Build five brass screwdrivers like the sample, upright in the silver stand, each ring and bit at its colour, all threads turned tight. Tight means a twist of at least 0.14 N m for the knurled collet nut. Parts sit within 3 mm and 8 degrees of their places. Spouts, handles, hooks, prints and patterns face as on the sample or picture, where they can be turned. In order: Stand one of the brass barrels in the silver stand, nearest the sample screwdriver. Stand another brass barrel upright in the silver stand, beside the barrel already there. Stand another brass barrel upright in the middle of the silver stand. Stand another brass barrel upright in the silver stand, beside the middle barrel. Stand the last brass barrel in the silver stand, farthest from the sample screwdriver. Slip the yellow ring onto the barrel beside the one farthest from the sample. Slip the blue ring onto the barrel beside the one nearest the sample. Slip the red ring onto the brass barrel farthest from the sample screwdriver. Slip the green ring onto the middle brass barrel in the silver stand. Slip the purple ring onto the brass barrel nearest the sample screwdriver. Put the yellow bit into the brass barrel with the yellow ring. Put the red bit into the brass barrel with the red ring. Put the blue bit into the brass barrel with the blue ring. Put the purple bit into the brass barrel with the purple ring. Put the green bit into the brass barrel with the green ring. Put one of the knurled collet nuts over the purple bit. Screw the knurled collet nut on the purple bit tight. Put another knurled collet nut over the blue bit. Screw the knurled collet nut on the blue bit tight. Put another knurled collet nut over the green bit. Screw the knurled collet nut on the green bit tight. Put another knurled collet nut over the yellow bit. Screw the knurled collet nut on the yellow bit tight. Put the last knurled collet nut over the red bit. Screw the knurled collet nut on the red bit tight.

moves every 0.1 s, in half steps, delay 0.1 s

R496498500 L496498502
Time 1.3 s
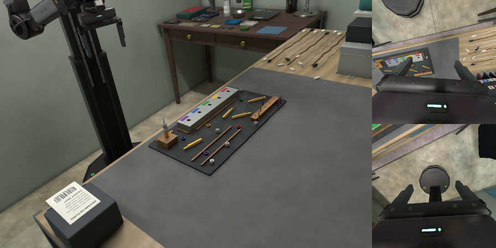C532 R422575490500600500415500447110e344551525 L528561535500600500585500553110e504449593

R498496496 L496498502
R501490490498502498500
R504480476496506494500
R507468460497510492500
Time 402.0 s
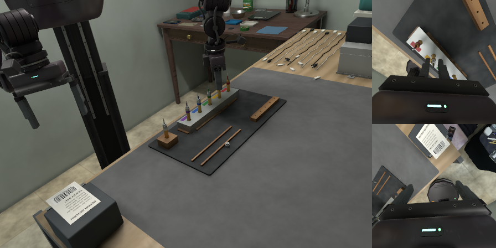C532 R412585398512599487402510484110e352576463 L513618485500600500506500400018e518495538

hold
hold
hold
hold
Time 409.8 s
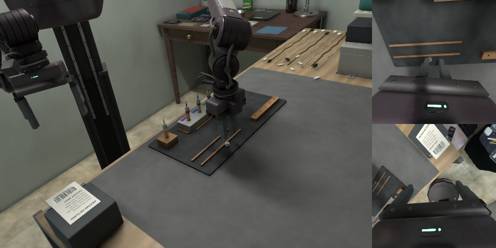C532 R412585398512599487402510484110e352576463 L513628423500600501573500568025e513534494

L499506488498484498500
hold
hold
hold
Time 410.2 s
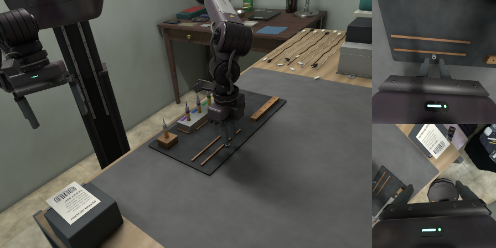C532 R412585398512599487402510484110e352576463 L513629420500600500566500575025e510535490

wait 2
L498504500500498500500
L496510500
L496518502
L498522502
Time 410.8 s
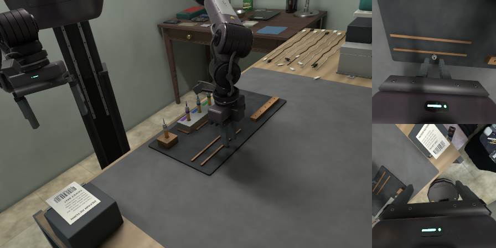C532 R412585398512599487402510484110e352576463 L513630420500600500565500576025e510536490

L498518502
L496512502
hold
hold
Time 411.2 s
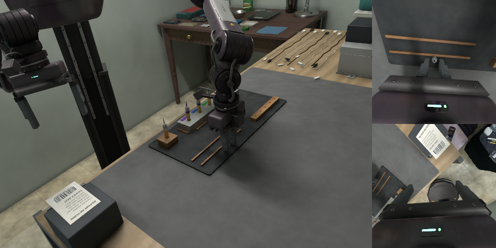C532 R412585398512599487402510484110e352576463 L513635420500600500565500576025e509538489

L500498502500500500475
hold
hold
hold
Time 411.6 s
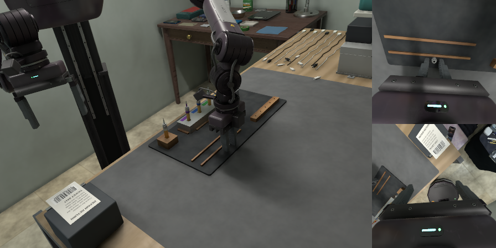C532 R412585398512599487402510484110e352576463 L513635420500600500565500576025e509538489

hold
hold
hold
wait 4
L498496504
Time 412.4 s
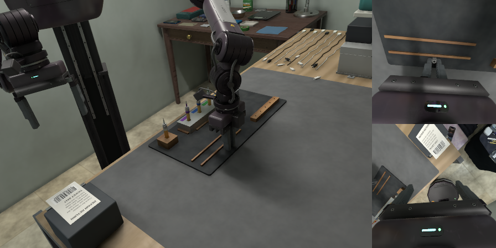C532 R412585398512599487402510484110e352576463 L513635420500600500565500576011e509538489

hold
hold
hold
L498492506500498500500
L499482514500494500500
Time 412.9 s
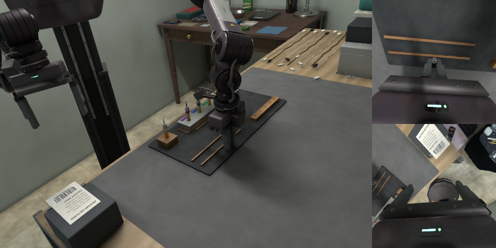C532 R412585398512599487402510484110e352576463 L513635421500600500565500576011e509538489

L502472536500488500500
L504464560500482500500
L507462581498480500500
L510462595500482500500
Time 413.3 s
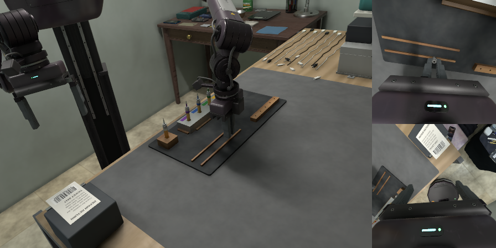C532 R412585398512599487402510484110e352576463 L515629430501600500557500582011e513535497

L510464601500484502500
L510464601500484502500
L510466599500486500500
L510466599500486500500
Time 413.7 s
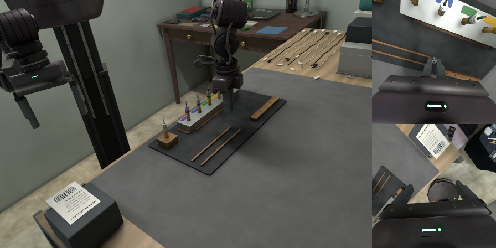C532 R412585398512599487402510484110e352576463 L518621452500600500546500589011e519524518

L512466601500486500500
L512468601500486500500
L510470601500486500500
L510470599500484500500e479410545
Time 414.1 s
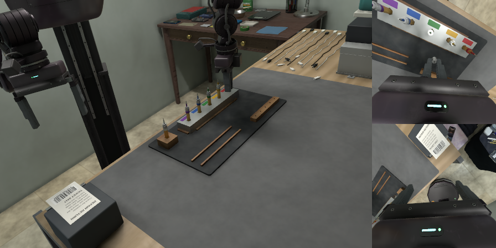C532 R412585398512599487402510484110e352576463 L520614474501600500536500593011e519504534

L510474593500482502500e473424542
L509478583500480502500
L506486559500482500500
L504492532500488498500
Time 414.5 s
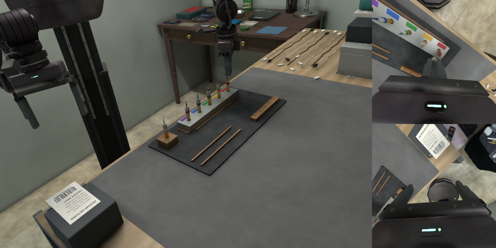C532 R412585398512599487402510484110e352576463 L523609494500600500523500597011e514485543

L499498514502494500500
hold
hold
hold
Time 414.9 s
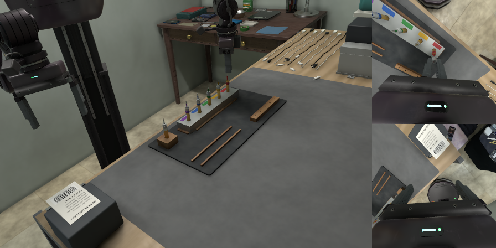C532 R412585398512599487402510484110e352576463 L523609496500600500518500598011e512483544

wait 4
L498500500
L496502502
L496506502
L496508502
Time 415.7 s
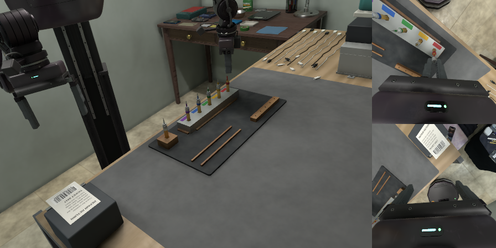C532 R412585398512599487402510484110e352576463 L523609496500600500519500598011e512483544

L496508502
L496508502
L498508502
L500510502
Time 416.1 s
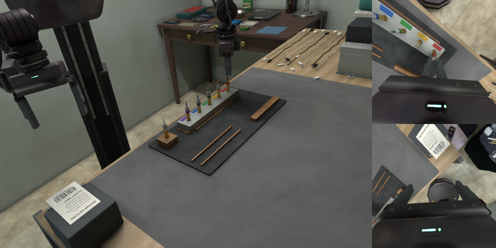C532 R412585398512599487402510484110e352576463 L523611496500600500519500598011e513484543

L500510502500500504500
L498508500501500508500
L498506500501500512500
L500506502503500514500
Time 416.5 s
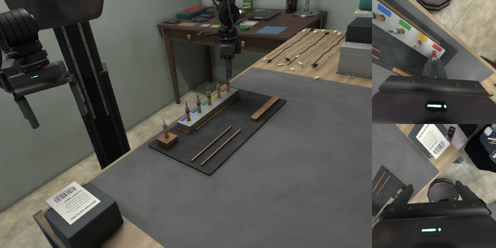C532 R412585398512599487402510484110e352576463 L523614496497600501519500598011e514486542

L500508502503500516500
L498508500503500516500
L498506500
L498506502
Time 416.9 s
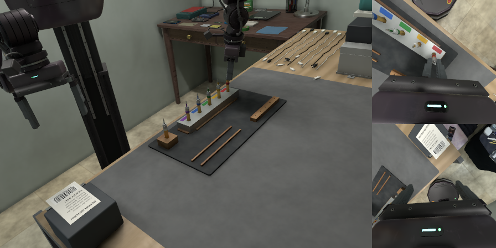C532 R412585398512599487402510484110e352576463 L523616496485599503519500598011e516491541

L494502502499500492500
L492498501497500484500
L492498503495500480500
L492498503495500482500
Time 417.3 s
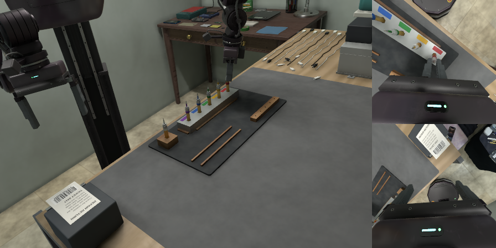C532 R412585398512599487402510484110e352576463 L523617496490599502519500598011e516490541

L494500502497500488500
L498504502498500494500
L498506500500500498500
L500504500
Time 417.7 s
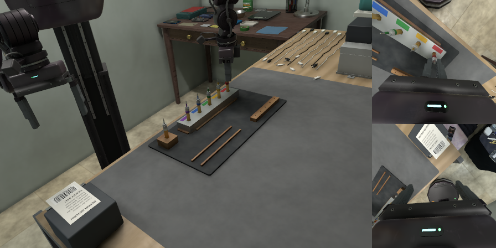C532 R412585398512599487402510484110e352576463 L523617496500600499519501598011e515488542

hold
L498500502
hold
hold
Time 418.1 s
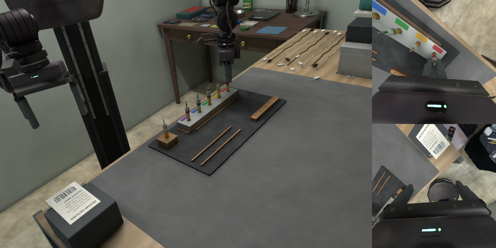C532 R412585398512599487402510484110e352576463 L523618496500600500519500598011e515489541

L494498504500500500510
L490496503
L488496503
L492496503500498500493
